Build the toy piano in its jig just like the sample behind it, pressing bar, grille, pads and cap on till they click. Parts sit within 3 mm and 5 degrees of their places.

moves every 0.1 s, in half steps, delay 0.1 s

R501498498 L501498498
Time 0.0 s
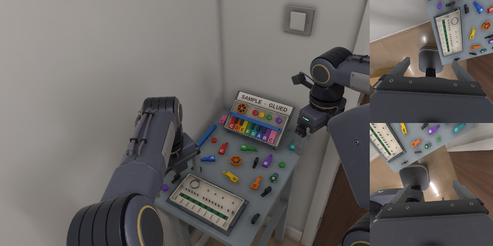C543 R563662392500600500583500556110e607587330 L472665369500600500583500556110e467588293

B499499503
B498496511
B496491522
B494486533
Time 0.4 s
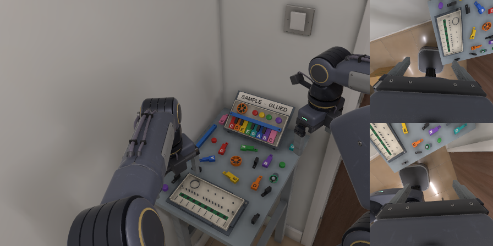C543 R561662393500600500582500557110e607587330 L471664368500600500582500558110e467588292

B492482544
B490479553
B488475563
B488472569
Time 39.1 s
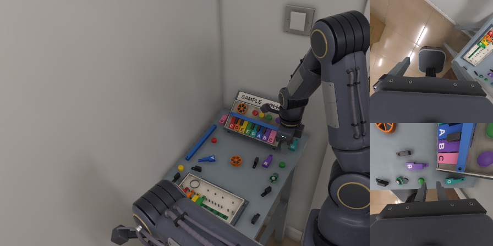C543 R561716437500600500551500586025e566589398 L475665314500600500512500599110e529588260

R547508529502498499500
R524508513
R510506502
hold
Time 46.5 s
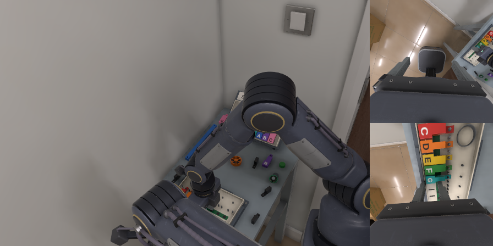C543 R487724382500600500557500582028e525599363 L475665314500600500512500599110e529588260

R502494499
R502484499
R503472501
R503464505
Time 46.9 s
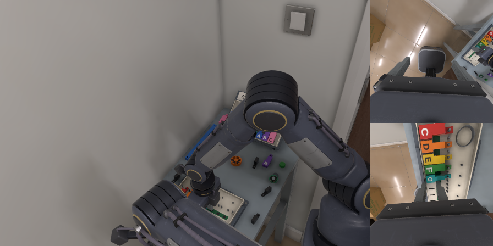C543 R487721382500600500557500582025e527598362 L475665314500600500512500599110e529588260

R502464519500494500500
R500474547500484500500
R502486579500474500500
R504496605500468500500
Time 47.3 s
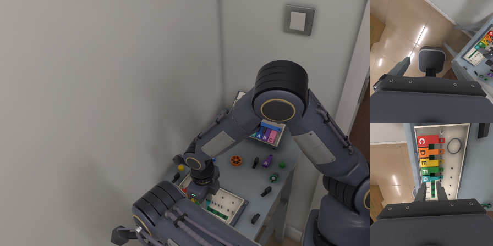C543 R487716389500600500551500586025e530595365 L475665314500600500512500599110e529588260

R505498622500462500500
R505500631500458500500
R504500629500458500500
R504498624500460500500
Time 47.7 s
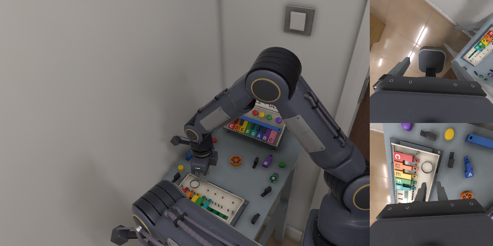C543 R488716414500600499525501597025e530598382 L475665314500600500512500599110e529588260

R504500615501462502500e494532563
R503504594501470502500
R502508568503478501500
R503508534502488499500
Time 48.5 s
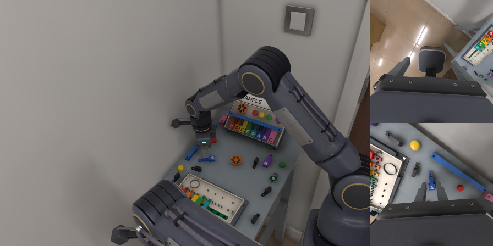C543 R488718439501600500497500600025e529606398 L475665314500600500512500599110e529588260

hold
R501506497500500500495
R499516498
R499526498
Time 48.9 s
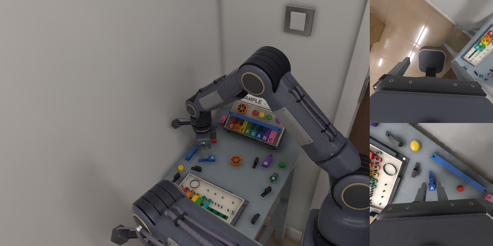C543 R488719439500600500497500600025e529607398 L475665314500600500512500599110e529588260

R499532498
R502528499
R502522499
R501510497
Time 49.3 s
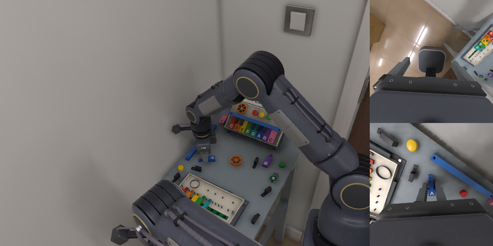C543 R488725439500600500497500600020e526610400 L475665314500600500512500599110e529588260

R501502497
hold
hold
R502498499501500502486
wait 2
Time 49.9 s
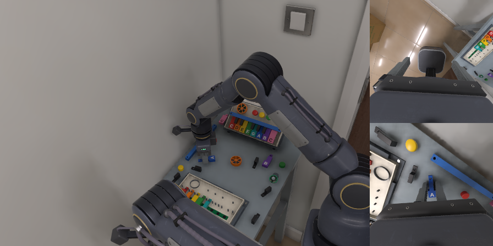C543 R488726439500600500497500600020e526611400 L475665314500600500512500599110e529588260

hold
hold
hold
R502492499
R502480499
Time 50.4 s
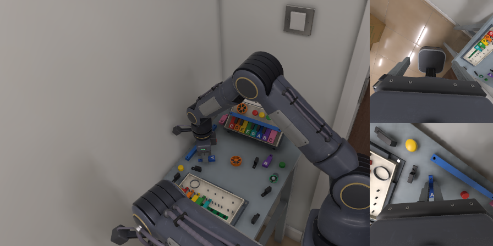C543 R488726439499600500497500600010e526611400 L475665314500600500512500599110e529588260

R501468497500502500500
R502458495500504500500
R503460483500518500500
R504470467500536500500
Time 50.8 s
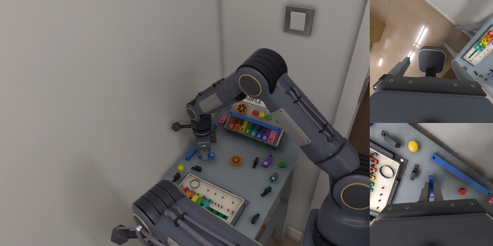C543 R488720439499600500500500600010e529606398 L475665314500600500512500599110e529588260

R505484446500558500500
R507492430500580500500
R507498421500592500500
R508498419499596498500e482486425
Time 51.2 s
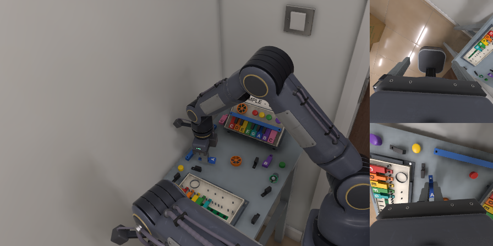C543 R489717429499600500538500593010e529603391 L475665314500600500512500599110e529588260

R507498417499596498500
R507498417500598500500
R508500419500598500500
R509500416498600501500
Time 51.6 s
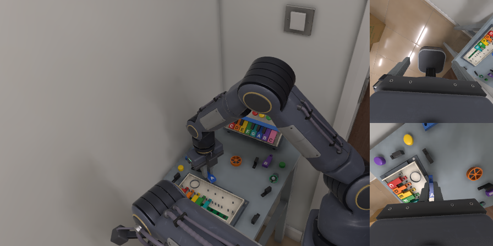C543 R490717411500600500592500540010e525599371 L475665314500600500512500599110e529588260

R507498417500598500500
R508498419500596500500e494506403
R506502424500588500500
R506506439498572501500
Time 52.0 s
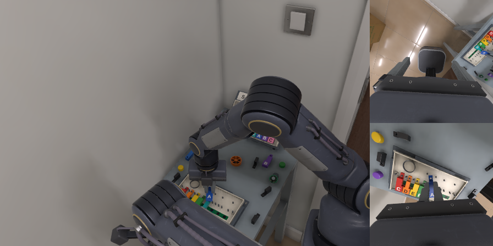C543 R491717396500600500598500480010e525599357 L475664314500600500512500599110e529588260

R505508460498548501500
R504508480500526500500
R501506493500510500500
R501502497
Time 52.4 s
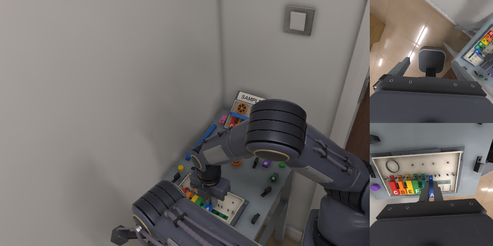C543 R492719387500600500583500445010e524601346 L475665314500600500512500599110e529588260

hold
R502498499500500500500
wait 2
R503500501
R503504501
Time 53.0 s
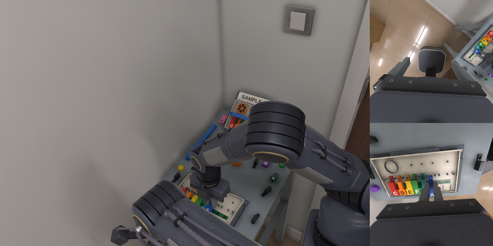C543 R491719386500600500583500444010e524601346 L475665314500600500512500599110e529588260

R504510498
R502512499
R502510499
R502510499
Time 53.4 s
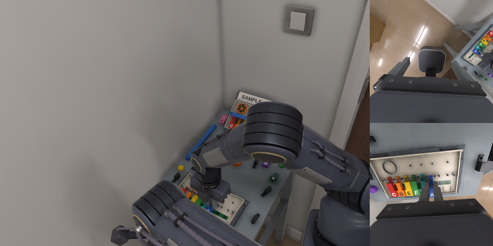C543 R492721386500600500583500444010e523602346 L475665314500600500512500599110e529588260

R502510499
R503510501
R502510499
R502506499
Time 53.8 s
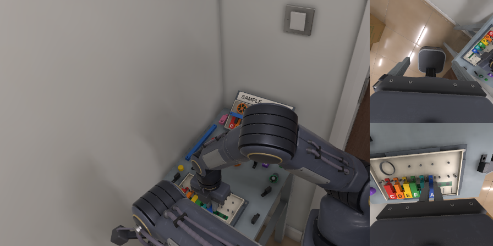C543 R492723386500600500583500444010e521603347 L475665314500600500512500599110e529588260

hold
hold
R502498499500500500510
R502498499500500500503
hold
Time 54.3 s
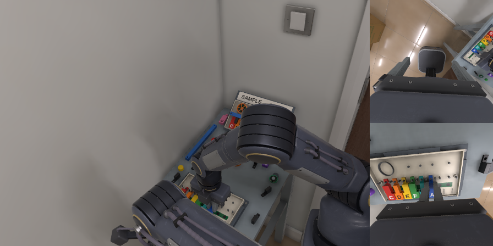C543 R492724386500600500583500444010e521604347 L475665314500600500512500599110e529588260

hold
hold
R501500502
R501496502
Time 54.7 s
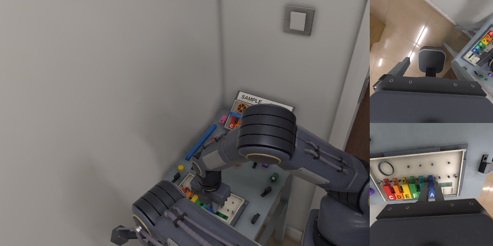C543 R492724386500600500583500444013e521604347 L475665314500600500512500599110e529588260

R502486499
R502472499
R505462502
R513462509
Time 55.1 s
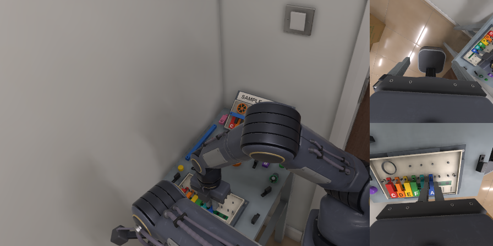C543 R492721386500600500583500444013e523602347 L475665314500600500512500599110e529588260

R533472527
R556484547
R577494568
R592498580500498500500
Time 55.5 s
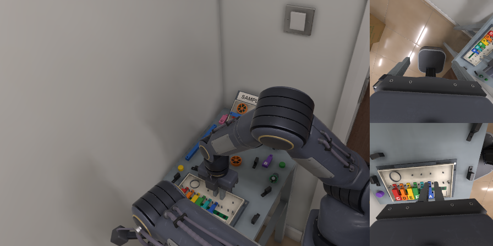C543 R500716393500600500583500444013e528598350 L475665314500600500512500599110e529588260

R600498588
R597498587
R600498588
R599498586502498499500
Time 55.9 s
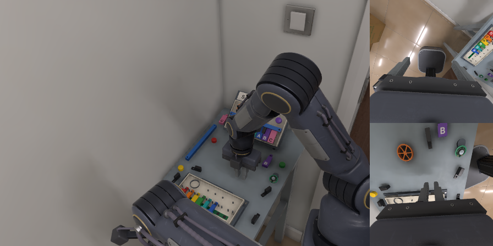C543 R519716411500600500583500444013e534593367 L475665314500600500512500599110e529588260

R601498587e531498574
R594500581
R576504566
R556506548
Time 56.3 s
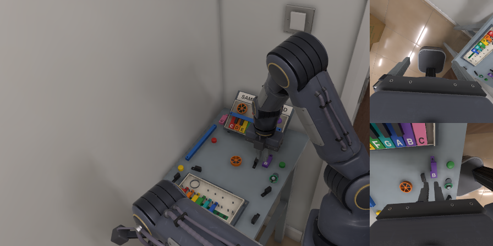C543 R539716429500600500584500445013e541592383 L475665314500600500512500599110e529588260

R533508527
R514506511
R504504503500498500500
R502500499
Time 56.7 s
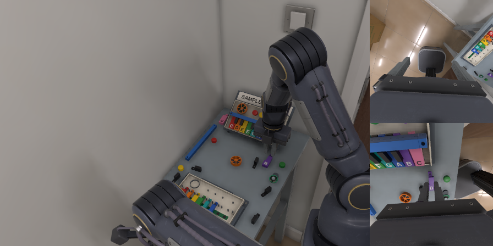C543 R545718434500600500584500445013e543593391 L475665314500600500512500599110e529588260

hold
hold
R501502497500500500512
R501506497
R501512497
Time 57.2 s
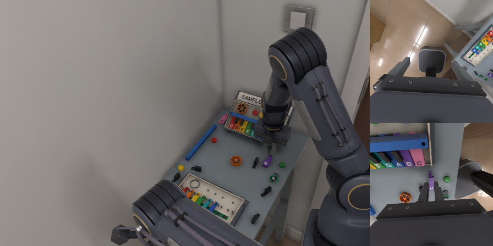C543 R545718434500600500584500446013e543594391 L475665314500600500512500599110e529588260

R501516497
R503520496
R504522498
R502522499
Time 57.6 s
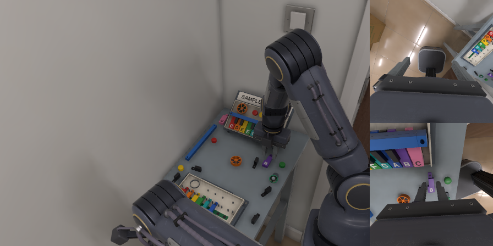C543 R545721434500600500584500446025e542595394 L475665314500600500512500599110e529588260

R502518499
R502514499
R501508497
R499504498
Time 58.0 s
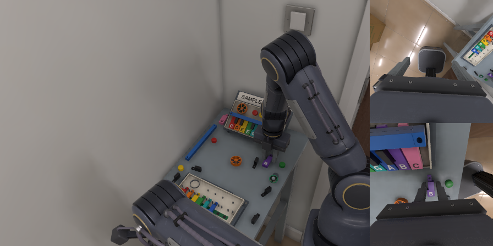C543 R545726434500600500584500446025e540598397 L475665314500600500512500599110e529588260

hold
R502498499
hold
R502498499502500499483
hold
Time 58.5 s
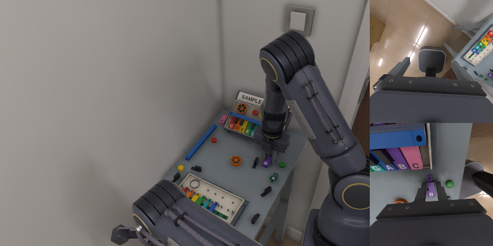C543 R545726434500600500584500446025e540598398 L475665314500600500512500599110e529588260

hold
hold
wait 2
R501496497
R501486497
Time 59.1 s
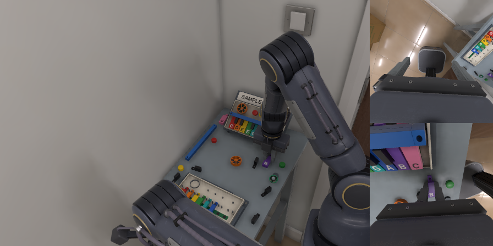C543 R545726434500600501584500446015e540598397 L475665314500600500512500599110e529588260

R501476497
R500464496
R495458489
R478466473
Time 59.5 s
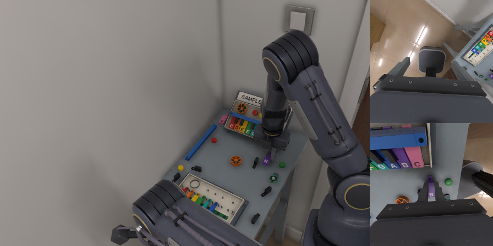C543 R545722434500600501584500446015e541596394 L475665314500600500512500599110e529588260

R457478452
R435490429500502500500
R421496414
R416500407
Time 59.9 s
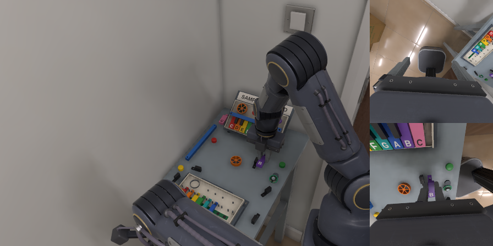C543 R536717425500600501584500445015e540592383 L475665314500600500512500599110e529588260

R415498405
R411498403498502501500
R413500406
R413500406
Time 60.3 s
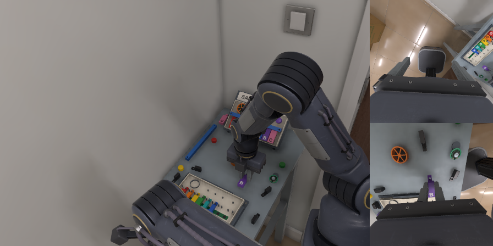C543 R518717405501600501583500445015e534593365 L475665314500600500512500599110e529588260

R416500407e476524409
R430502423498502501500e481526427
R445506440
R468508466
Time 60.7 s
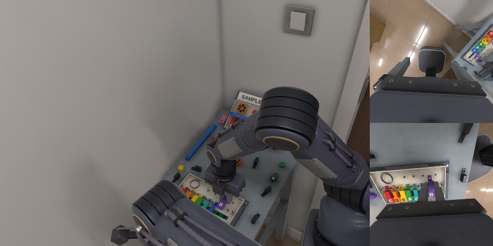C543 R501717387501600500583500444015e529598347 L475665314500600500512500599110e529588260

R488508484501500502500
R498506496
R502502499
hold
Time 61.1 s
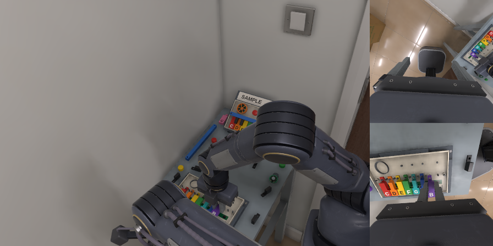C543 R497719382500600501583500444015e527600343 L475665314500600500513500599110e529588260

hold
hold
hold
R501498502
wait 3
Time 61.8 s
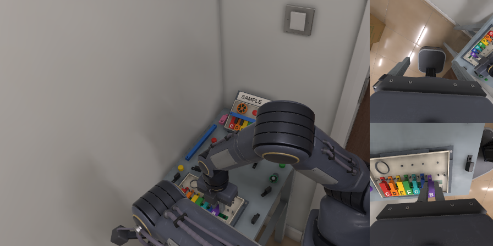C543 R497719383500600501583500444015e527600344 L475665314500600500512500599110e529588260

R503500501
R504504500
R504508498
R502510499
R503512501
